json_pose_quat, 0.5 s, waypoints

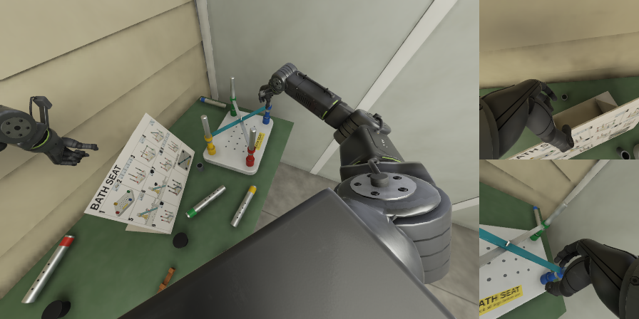R 614 -449 246, 2 -6 -100, 99 -17 3, 37, tips 13 14 105, 20 64 106, 5 64 105, -9 34 55, -18 33 50. L 602 215 312, 5 -58 -81, -43 -75 51, 33, tips 13 -8 93, 13 -71 95, 5 -36 63, -8 -34 55, -18 -33 50. Base. Camera 117 -36 710, 49 -28 -82, -49 -87 0
{"right": {"position": [0.614, -0.449, 0.246], "rotation": [0.030, 0.763, 0.645, -0.010], "gripper": 0.037, "thumb": [0.013, 0.014, 0.105], "index": [0.020, 0.064, 0.106], "middle": [0.005, 0.064, 0.105], "ring": [-0.009, 0.034, 0.055], "little": [-0.018, 0.033, 0.050]}, "left": {"position": [0.602, 0.215, 0.312], "rotation": [0.295, 0.930, -0.201, 0.092], "gripper": 0.033, "thumb": [0.013, -0.008, 0.093], "index": [0.013, -0.071, 0.095], "middle": [0.005, -0.036, 0.063], "ring": [-0.008, -0.034, 0.055], "little": [-0.018, -0.033, 0.050]}, "base": [0.000, 0.000, 0.000]}

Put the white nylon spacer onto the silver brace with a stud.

{"right": {"position": [0.614, -0.448, 0.246], "index": [0.020, 0.063, 0.105], "middle": [0.006, 0.064, 0.105], "little": [-0.017, 0.033, 0.050]}, "left": {"position": [0.596, 0.276, 0.273], "rotation": [0.262, 0.874, -0.400, 0.084], "gripper": 0.016, "thumb": [0.014, -0.022, 0.089], "index": [0.015, -0.057, 0.089], "middle": [0.005, -0.036, 0.061], "ring": [-0.008, -0.034, 0.054], "little": [-0.018, -0.033, 0.049]}}
